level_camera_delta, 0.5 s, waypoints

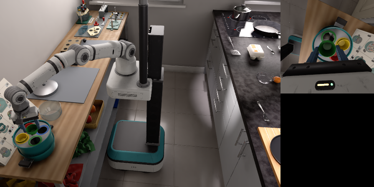R -554 895 768, 0 100 2, -95 0 -32, 55. Base. Camera 1106, -1 66 75, 100 1 0

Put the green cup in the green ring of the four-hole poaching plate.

R497526485499499500498 B500500500
